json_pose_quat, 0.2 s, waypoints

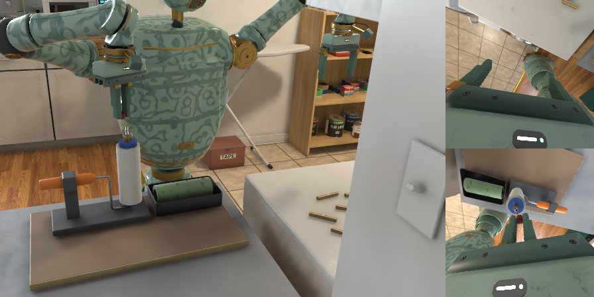R 446 -308 291, 0 -2 -100, 31 -95 2, 14. L 411 390 305, 0 0 -100, 0 -100 0, 110. Base. Camera 1393 -608 635, -78 48 -40, 51 86 4
{"right": {"position": [0.446, -0.308, 0.291], "rotation": [0.008, 0.988, 0.157, 0.001], "gripper": 0.014}, "left": {"position": [0.411, 0.390, 0.305], "rotation": [0.000, -1.000, 0.000, 0.000], "gripper": 0.110}, "base": [0.000, 0.000, 0.000]}

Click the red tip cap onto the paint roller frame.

{"right": {"position": [0.442, -0.301, 0.291], "rotation": [0.003, 0.988, 0.152, 0.000], "gripper": 0.000}, "left": {"position": [0.411, 0.389, 0.305]}}
